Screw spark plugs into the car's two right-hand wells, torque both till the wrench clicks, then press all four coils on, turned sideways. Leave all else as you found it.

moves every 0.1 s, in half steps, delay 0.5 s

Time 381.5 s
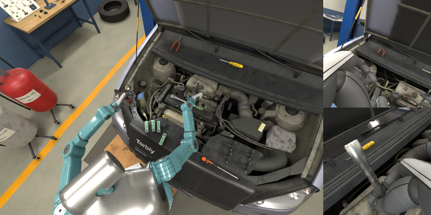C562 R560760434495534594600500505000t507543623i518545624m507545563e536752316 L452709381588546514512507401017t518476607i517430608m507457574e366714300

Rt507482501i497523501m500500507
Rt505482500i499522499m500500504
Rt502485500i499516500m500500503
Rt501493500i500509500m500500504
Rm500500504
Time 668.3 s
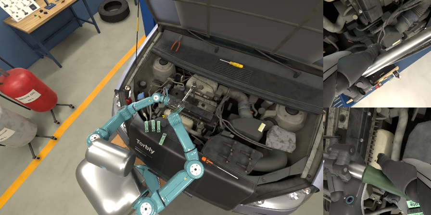C562 R507741380464532588535592481000t554600578i522555589m505544576e535720277 L536727382579445474451417528000t565404579i522461561m505462556e419753379

R482492519501514502500i500496493 L481504511500514503500
R482492519501514502500 L481506511501514504500
R485490516500512500500m500500492 L484504512501510502500i500498497
Ri500496493
hold
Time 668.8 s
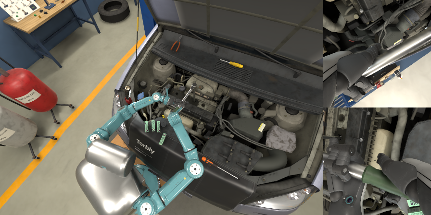C562 R507741380466532588534592480000t554600578i522555589m505543576e534719277 L535727382579445472452417529000t565404579i523461561m505462556e419753379

hold
L488506511503504503500
Rm501500492
hold
hold
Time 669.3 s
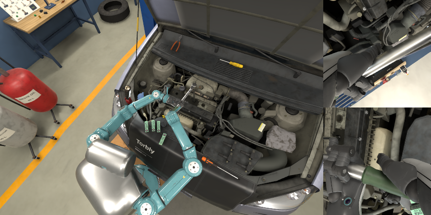C562 R506741382468533589532592478000t554600578i522554589m505543576e533719280 L534727382577445467455417533000t565404579i522461560m505461557e420752379

R483492517501512502500i500496493 L482506513503508503500
R480490523500516503500m500500492 L478508517503516503500
R477490525500518503500 L475508520502520506500
R476490527501518502500 L473508521502518506500
L475508520503512503500i500497498
R482490519
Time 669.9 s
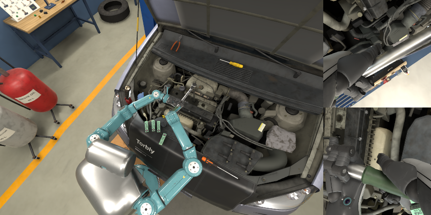C562 R506741382468533589532592478000t554600578i522554589m505543575e533719280 L534727382577445467455417533000t565404579i522461560m505461557e421752379

Ri500496493
hold
R483492517
hold
hold
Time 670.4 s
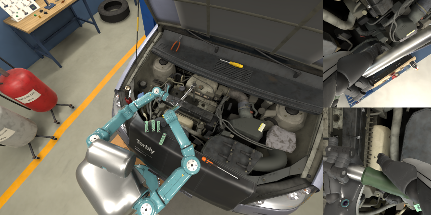C562 R504741384473532591529593476000t554600578i522553589m505542575e530718282 L532727383573446458460417538000t565404579i522461560m504461558e423749378

R479492524500516500500 L476510521502510506500
R473490529500518503500 L471510525504518507500
R471490533500520503500 L468510528504520507500
R470492532500520503500i500496492 L467510529502520506500
R471492528500518500500
Rm501500492 L473512524502508506500
L474512522
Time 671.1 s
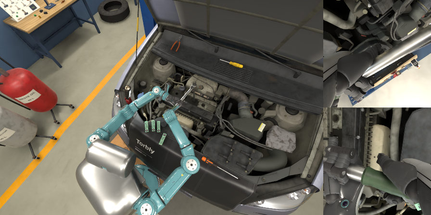C562 R504741384475532591528593475000t554600578i522552589m505542575e530718283 L531727383572446456462417540000t564404579i522461560m504461558e424748378

hold
hold
R473492529500518500500 L470512529505512506500
R468492536500522503500m500501491 L464514532504520507500i501498497
R465494539500522503500 L462514536504520507500
R464494537500522503500 L461514531504518507500
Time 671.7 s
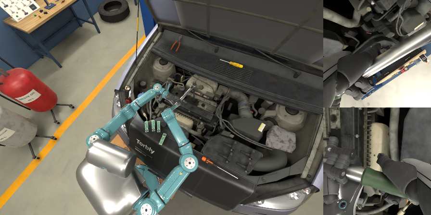C562 R503740386477532592525593473000t554600578i522552589m505541575e527717285 L529726383569447450466416543000t564404579i522460560m504460559e427744378

R465494533 L460514527
Rm501501491 Le512466495
R466496525500518500500i500497492
hold
hold
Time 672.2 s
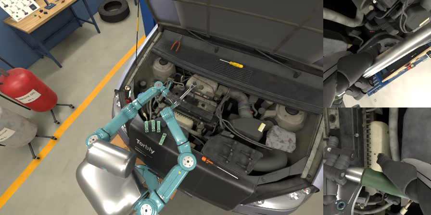C562 R502740388481532593523593472000t554600578i522551589m505541575e525717287 L529726385565447445470416545000t564404579i522461560m504460560e433737376

hold
hold
R472494519500512500500 L470516521505500506500
R476494513499508498500 L473514515505494503500
R478496508497506500500 L475516511505490503500
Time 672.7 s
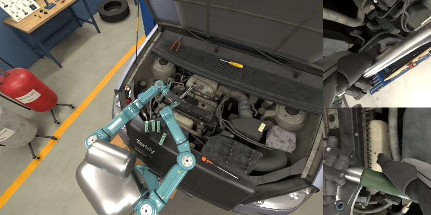C562 R502740389482532593522594472000t554600578i522551588m505541574e524717288 L528726385564448444471416546000t564404579i522461560m504460561e437730372

R484494506499504498500i500497492 L482514510504486502500
R493492501499500498500 L492512509503480503500
R499490498499496498500m500501491 L499512508503476503500
R502490496499494498500 L504510507501474502500
R506490495499492498500 L507510505501472502500
R509492492497492500500 L510510505503472500500
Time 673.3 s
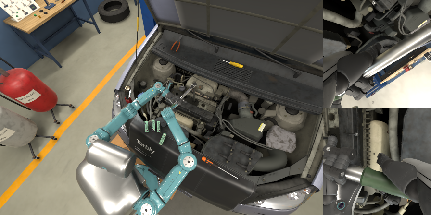C562 R502740387478533592523593472000t554600578i522551588m505541574e526717286 L529726384567448447468416543000t564404579i522461560m504460560e430741377

R506492495497494500500 L507510505502476499500
R498490501499498498500
Ri500497493
Rt501499500
Rt504498501
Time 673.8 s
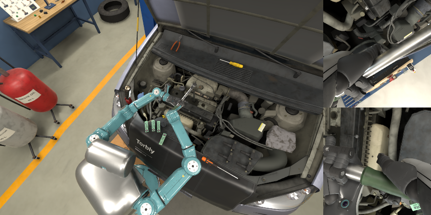C562 R505740382467533589527593475000t554600578i522551588m505541574e532719281 L534726382576447463458416534000t564404579i523461560m505461558e422750378

hold
hold
R500490500500500500500 L501510504500490503500e488500508
R509488492499496498500 L508510501498484501500e488500508
R514488488497492500500 L513510499498482501500e491502505
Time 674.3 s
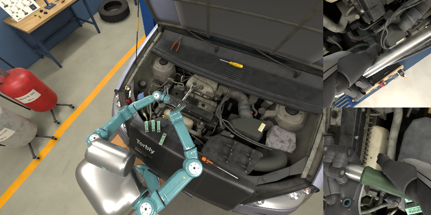C562 R507740380463534587528593475000t555600578i522551587m505540574e533719279 L536726382579446470454416530000t564404579i523461559m505462557e421751378

R515488487498492501500 L513510499498482501500
R517490486498492501500t501500500 L514510498497482500500
R518490484499492498500t504499501 L514510498499482498500
R514490488t506497501
Rt504498501 L501512502
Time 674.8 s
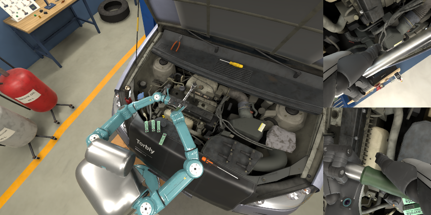C562 R508740379460535585529592476000t558598579i522551587m505540574e534720278 L537726382581447475453416528000t564404579i523461559m506462556e420751379

R502492499497502500500
hold
R502494499
hold
hold
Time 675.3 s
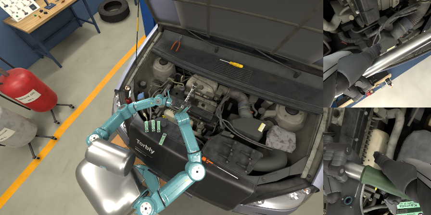C562 R512740376454535582530593478000t563596579i522551587m505540574e537721275 L541726381583447484451416523000t564404579i523461559m506462555e420749380

R512494489496496498500 L508512501497488500500
R525494480496488498500 L519512497497482500500
R531496475496484498500 L523510496497480500500
R531496478496486498500 L521510497496482498500
R519496486496492498500 L513508499497488497500
hold
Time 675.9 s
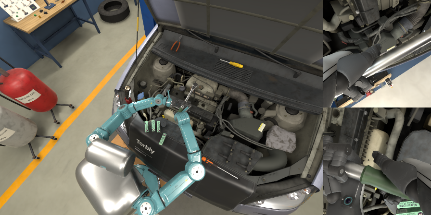C562 R512740376453535581530593477000t565596580i522551587m505540574e536721275 L541726381584447485451416523000t564404579i523461559m506462555e421749380

R502494496i500497493
hold
hold
hold
R513494491497496500500 L508512503498490501500
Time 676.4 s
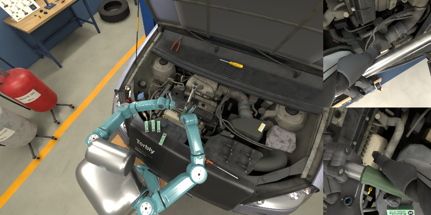C562 R518739371444537575533592479000t565596580i522550587m505540574e538721272 L546725380584446496448417519000t564404580i523461559m506462555e423745380

R527494485494488500500 L518510500497484500500e513494494
R535496480494486500500 L524508497497482500500e524506485
R532496482496486498500i500497493 L523508502496482498500e526522478
R521496487496492498500m500501491 L513508502496486498500e518524481
Ri500497493
L498510504500496500500
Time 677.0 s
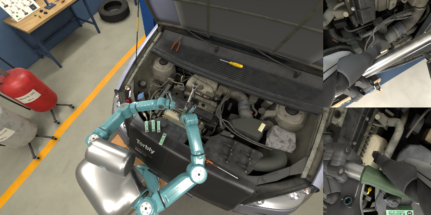C562 R519739370443537573534592479000t565596580i522550587m505540574e539721272 L547725380585447498448417519000t564404580i523461559m506462555e424744380

Ri500497493
L498510504
hold
hold
R502502499500502497500 L498512504502498499500
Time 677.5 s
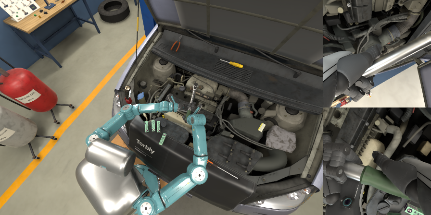C562 R525739367436539566535591480000t565596580i522550586m505540573e539721271 L552725380584446508445418515000t564404580i523461559m506462555e429745376

R502508499503502497500 L498516504504498499500
R502512499506502498500i500497493 L500518503504496499500
R502510499 L500516503504496499500
R502506499503500497500 L498512504504498499500
hold
Ri500497493
hold
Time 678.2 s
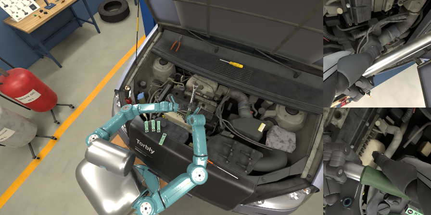C562 R525740367436539567536591481000t565596580i522549586m505540573e539721271 L552725380584445507445418514000t564404580i523461559m506462555e428745376

hold
R500496500500502500500 L500500500500500500500
hold
Ri500497493
hold
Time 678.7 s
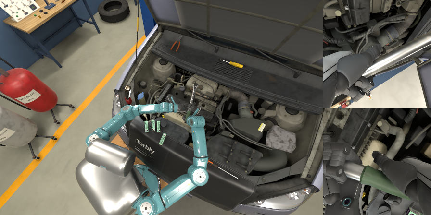C562 R525742367437538567538591484000t565596580i522549586m505540573e540723269 L552726380583445506444418511000t564404580i523461559m506462555e428746376

Li500498495m500496495
Li500498500m500497501
Li499493517m499493521
Li499483529m499479539
Ri500497493m501501491 Li500479526m500478535
Li500481517m500478522
Li500488509m500489508
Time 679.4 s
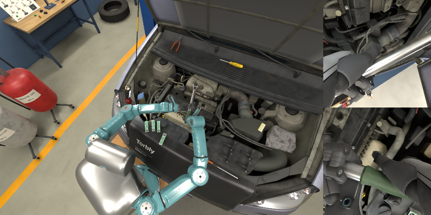C562 R525742367437538567538591484000t565596580i522549586m505539573e540723269 L552726379583445505445417512000t564404580i523461558m506463554e428746376

R499498498 L499498498i500496504
hold
Ri500497493 Li500502499
hold
hold
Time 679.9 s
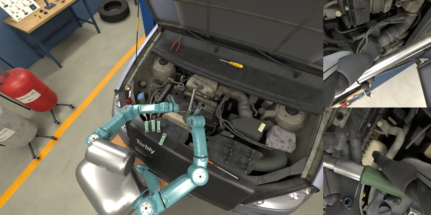C562 R525742367437538567538591484000t565596580i522548586m505539573e540723270 L552727380583445506445417511000t564404580i522440591m505439596e428746376

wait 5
L499502498502498506500
L497506497505496514500
L499508490510496526500
L498506483513496536500
L497504481512496535500
L498502486510498526500
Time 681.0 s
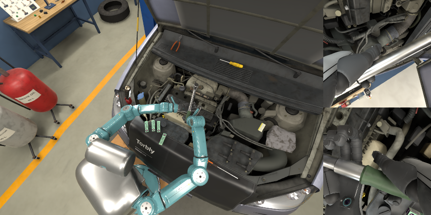C562 R525742367437538567538591484000t565596580i522548585m505539573e540723269 L552727380583445506444418511000t564404580i522439592m505436597e428746376

L501502492506498516500
hold
L499498498
hold
hold
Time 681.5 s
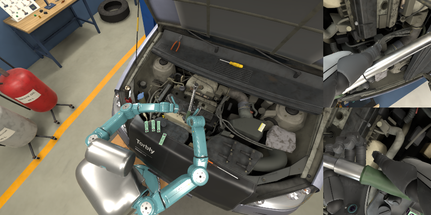C562 R525742367437538567538591484000t565596580i522548585m505539573e540723269 L552729377594465505465406502000t564404580i522439592m505436597e430740377

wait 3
L500498500
hold
hold
L502494496i500502498m500502498
L503490495i500506490m500508489
Ri500497493 L502490496i500506490
Li501506490m500507489
Li500499502m500507488
Lm500506488
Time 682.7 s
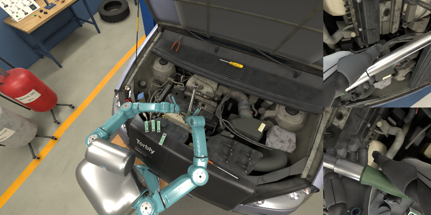C562 R525742367437538567538591484000t565596580i522548585m505539572e540723269 L552730376596472505472404500000t564404580i522439592m505436597e431737377

Lm500505488
Rm500502491 L503496497i500501498m500500499
L504498499t498499500i500502497m500500498
L504498499i500503496m500500497
Ri500497493 L504500499t496498499i500503495m500501495
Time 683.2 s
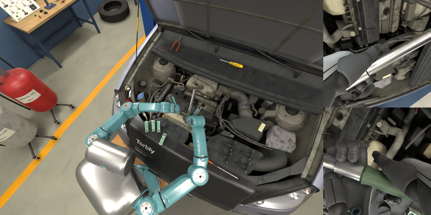C562 R525742367437539567538591483000t565596580i522548585m505538572e540722269 L552729375596471504471404499000t564404580i522444585m505447582e431737377

L504500499t496498499i500503494m500501495
L504500499i500503494m500500495
Li500503494m500501494
L504498499498498501500i500503494m500501494
Lt499500500i500503494m500501494
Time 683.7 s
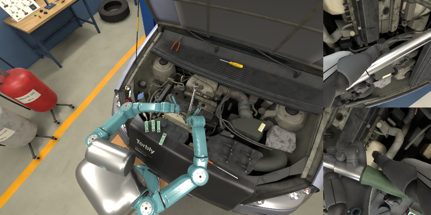C562 R526742367437539567538591483000t565596579i522548585m505538572e540722269 L552729375596471504471404499000t563404580i522444585m505451576e432737376

L502498499t501501501m500501494
Lt504502501i500502494m500500494
Lt505503501i500502494m500500494
Lt504502501i500502494m500500494
Li500502494m500500494
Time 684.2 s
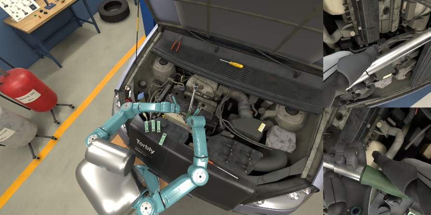C562 R526742367437539567538591483000t565596580i522548585m505538572e540722269 L553729375596472503472404499000t560402579i522448582m505453573e432737376

Li500502494m500500494
Li500502494m500499494
Li500502494m500499494
R494500502501502502500 L502500499498498501500i500501494m500499494
R487500506501506502500 L493500501498506501500i500501494m500499494
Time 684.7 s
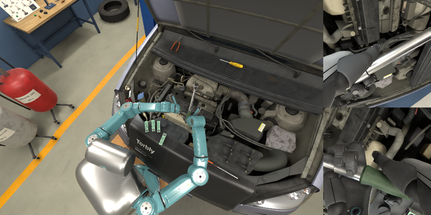C562 R526742367437539567538591483000t565596580i522548585m505538572e540722269 L553729375596472503472404499000t563404579i522452580m505457569e432737376

R479500510498512501500 L483500502498514501500i501501494m500499494
R474498512498514501500 L476500503498516501500i501501494
R476498513498514501500 L476500503500516500500i500501494m500499494
R485496508501512502500 L484498500500512500500i500501494
L490498501i500500494m500498494
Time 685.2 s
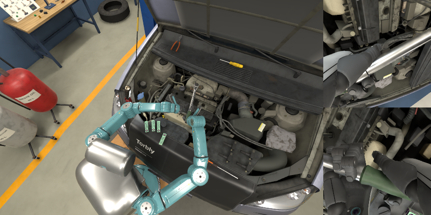C562 R526742367437539567538591483000t565596579i522548585m505538572e540722270 L553729375596472503472404499000t564404580i522456575m505459564e432737376

Li500500494m500498494
Li500500494
Li500500494
Lm500498494
Li501500494
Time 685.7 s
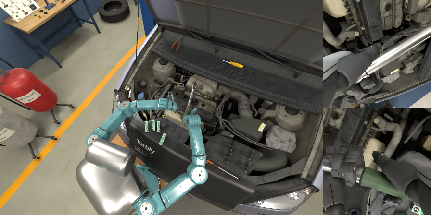C562 R522742369442540571536591479000t565596580i522547586m505538572e539722271 L549729375595471491471404503000t565404579i522459571m505460561e427737379

hold
R495498504501506502500 L491498502501504502500i500500494
R488498511500510503500 L484498503500510503500i500500494
R481498514500514503500 L476498505501518504500
R475498517500518503500 L471498507501522504500i500500494
R476498518498518501500 L470498508500522503500
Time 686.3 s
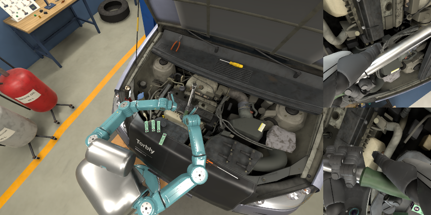C562 R521742369442540571536591479000t565596580i522547586m505538572e539722271 L549729375595471491471404504000t565404579i522461568m505461558e427738379

R479496516 L475496508i501499494
Rm501502491 L481496509i501499494
R488496511501508502500i500497492
hold
R489498512 Li500499494
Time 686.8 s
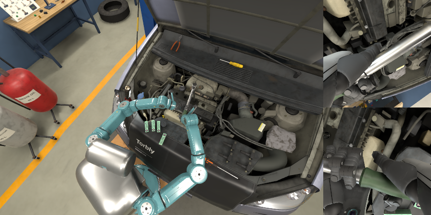C562 R519742370446540574534591476000t564596580i522547586m504538572e538721272 L547730374595472483473404507000t565404578i522462566m505462558e425738380

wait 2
R480498517501514502500 L475498511504514505500
R472498522500518503500 L468498515502522506500
R467496526500520503500 L462498517501524504500
R466496527500520503500 L463498519501524504500
L468498518
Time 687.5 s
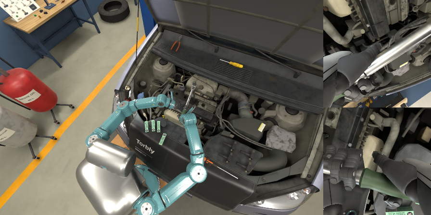C562 R518742371447540575533591474000t564596580i521547586m504538572e538721273 L545730374593471479473404509000t565404578i522463566m504462558e424739381

R477498520t497502499m501502491 L475498517504510505500
R479498518500512500500t496502499
hold
Rt496502500
Rt496502499
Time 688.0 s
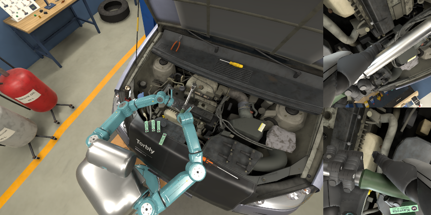C562 R515742373452540578529591471000t564596580i521546585m504538572e536720275 L542730374590472467475404514000t565403578i521463566m504461559e424740381

hold
hold
R473498524500516500500t498500500 L470500521502514506500
R465498530498522501500 L462500523502520506500
R461498534498524501500 L459502526502524506500
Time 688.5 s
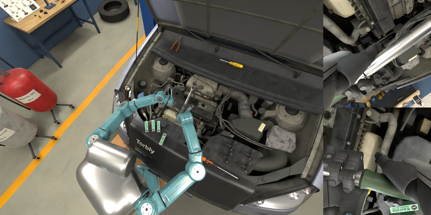C562 R515742373452540578529591471000t560598579i521546585m504537572e536720275 L542730374590472466475404513000t565403578i521463566m504461559e424740381

R461498534500522503500m501502491 L459502526502524506500
R465498530500518503500t499500500 L463502524502518506500
Li501499493
hold
hold
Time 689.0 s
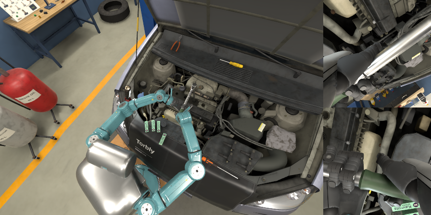C562 R514742374455541580527591469000t556600578i521546585m504537572e535720276 L540730374588473461477404515000t565403578i521463566m504461560e424740381

Rm501502490
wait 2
R464498532500520500500 L464502529504514507500
R458498537498524501500 L458502531504520507500
R453500541498526501500 L455502534502522509500
R455500540498526501500 L455504534502520509500
R461500534i500498492 L461504531502516506500
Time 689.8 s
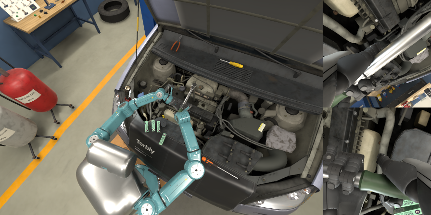C562 R513742375457540581525591468000t554600578i521546585m504537571e534720277 L539730374585473455478404517000t565403578i522464566m504461561e424740380

hold
hold
hold
hold
R465498533498520501500 L463504530504514507500
